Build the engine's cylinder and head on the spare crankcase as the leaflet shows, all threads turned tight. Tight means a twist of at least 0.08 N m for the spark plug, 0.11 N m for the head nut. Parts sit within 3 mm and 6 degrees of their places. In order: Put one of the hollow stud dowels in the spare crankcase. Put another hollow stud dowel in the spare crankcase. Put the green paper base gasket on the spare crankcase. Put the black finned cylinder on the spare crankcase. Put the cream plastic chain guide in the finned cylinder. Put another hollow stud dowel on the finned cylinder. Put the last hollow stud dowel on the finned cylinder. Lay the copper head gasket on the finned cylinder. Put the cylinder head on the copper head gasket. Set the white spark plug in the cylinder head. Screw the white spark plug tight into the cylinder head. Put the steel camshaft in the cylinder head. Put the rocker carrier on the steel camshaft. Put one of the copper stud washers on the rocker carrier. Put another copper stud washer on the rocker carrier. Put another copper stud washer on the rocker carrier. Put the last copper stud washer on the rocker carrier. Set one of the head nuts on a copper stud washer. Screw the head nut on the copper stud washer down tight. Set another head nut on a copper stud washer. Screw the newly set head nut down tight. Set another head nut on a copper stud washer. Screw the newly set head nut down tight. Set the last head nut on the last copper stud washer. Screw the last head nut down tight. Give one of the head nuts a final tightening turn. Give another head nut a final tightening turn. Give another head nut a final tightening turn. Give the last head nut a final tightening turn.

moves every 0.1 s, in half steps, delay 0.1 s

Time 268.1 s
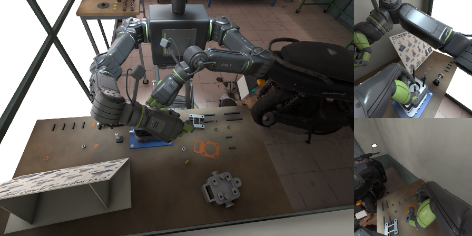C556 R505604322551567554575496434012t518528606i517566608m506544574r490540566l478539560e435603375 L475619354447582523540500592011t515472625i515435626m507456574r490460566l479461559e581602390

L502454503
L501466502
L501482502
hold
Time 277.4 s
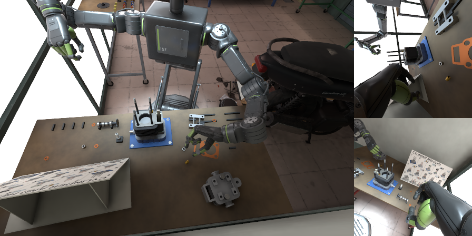C556 R410598387526596502511500401011t518528606i517566608m506544574r490540566l478539560e366601460 L515643313442567454563501422013t515473625i515434625m507456574r490460566l479461559e585628377

L501582502
L501570502
L501554502
L501536502
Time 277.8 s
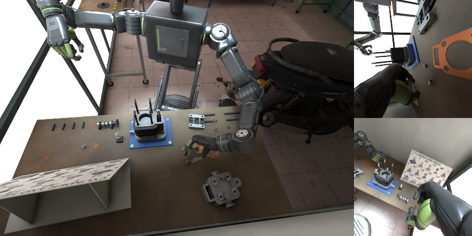C556 R410598386526596502511500401011t518528606i517566608m506544574r490540566l478539560e366601460 L515660313442567454563501422013t515473625i515434625m507456574r490460566l479461559e585636380

L501522502
L501512502
hold
hold
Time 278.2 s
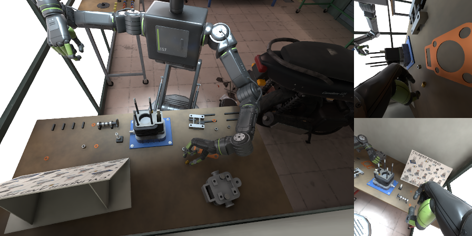C556 R410598387526596502511500401011t518528606i517566608m506544574r490540566l478539560e367601460 L515665313442567454563501422013t515473625i515434625m507456574r490460566l479461559e585639381

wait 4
L501500502
L500506503
L500508503e504498502
L500508503
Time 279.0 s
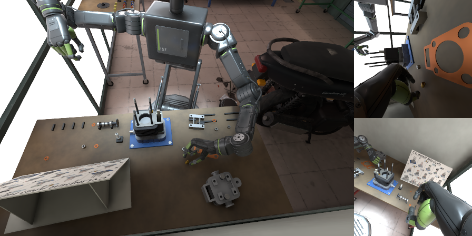C556 R410598387526596502511500401011t518528606i517566608m506544574r490540566l478539560e367601460 L515666313442567454563501422013t515473625i515434625m507456574r490460566l479461559e585639381

L501506502497500500500
L501508502
L501508502
L501508502
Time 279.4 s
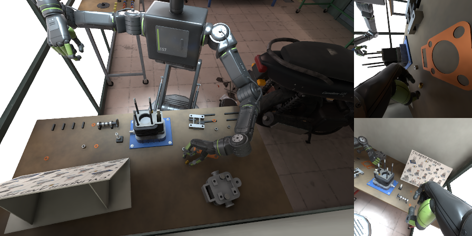C556 R410598387526596502511500401011t518528606i517566608m506544574r490540566l478539560e367601460 L515668313442567453563500422013t515473625i515434625m507456574r490460566l479461559e585639381

L501508502
L501508502
L500508503
L501508502
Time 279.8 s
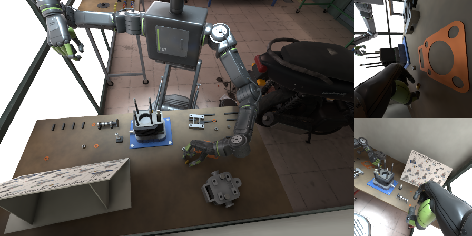C556 R410598386526596502511500401011t518528606i517566608m506544574r490540566l478539560e367601460 L515670313442567453563500422013t515473625i515434625m507456574r490460566l479461559e585640381

L501508502
L501508502
L501506502
L501498502
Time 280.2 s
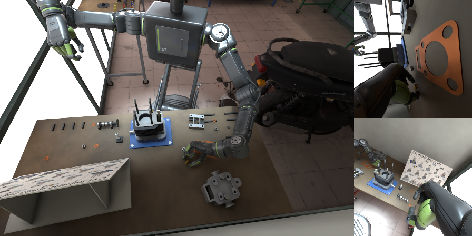C556 R410598387526596502511500401011t518528606i517566608m506544574r490540566l478539560e367601460 L515672313442567453563500422013t515473625i515434625m507456574r490460566l479461559e585641382

hold
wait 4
Lt500497500i500503500
Lt500494500i500505500
hold
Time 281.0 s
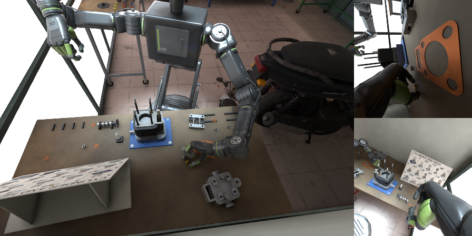C556 R410598387526596502511500401011t518528606i517566608m506544574r490540566l478539560e367601460 L515672313442567453563500422011t515472625i515435626m507456574r490460566l479461559e585641382

Lt500495500i501506500
Lt500495500i501506500
Lt500495500i501506500
Lt500495500i501507500
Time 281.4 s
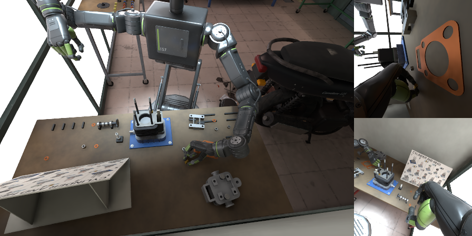C556 R410598387526596502511500401011t518528606i517566608m506544574r490540566l478539560e367601460 L514671313442567453563500422002t515465625i516440626m507456574r490460566l479461559e585641382

Lt501498499i501505499
Lt501493498i501508497m500500499r500500499l500499499
Lt502491496i502510495m500500497r500500497l501500497
Lt501490497l501499497
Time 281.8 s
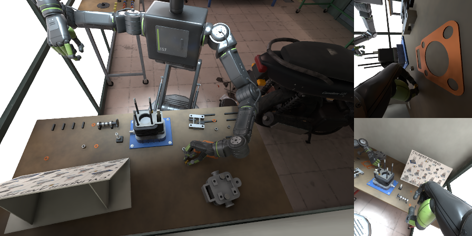C556 R410598387526596502511500401011t518528606i517566608m506544574r490540566l478539560e367601460 L515671313442567453563500422000t515464625i516442626m507456573r490460565l478461559e585641382

Lt501489497i502510497m500500497r500500497
Lt501490497m500500497r500500497l501499498
Lm500500497l500500498
Lm500500497r500500497l500500498
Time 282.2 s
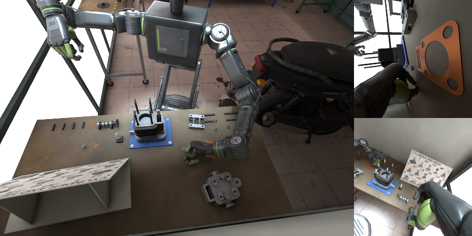C556 R410598387526596502511500401011t518528606i517566608m506544574r490540566l478539560e367601460 L515671313442567453563500422000t515464624i516442626m507456569r490460561l479460555e585641382

hold
Lm500500497r500499497l500499498
hold
Lm500500497l500499498
Lm500500497r499499498
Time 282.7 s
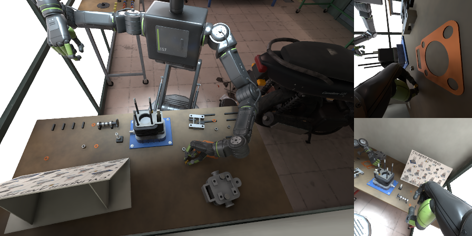C556 R410598387526596502511500401011t518528606i517566608m506544574r490540566l478539560e367601460 L515671313442567453563500422000t515464624i516442626m507456565r490459558l479459552e585641382

hold
hold
L501498502m500499499r500498499l500499499
L501494502
L501490502t502491497i501509497
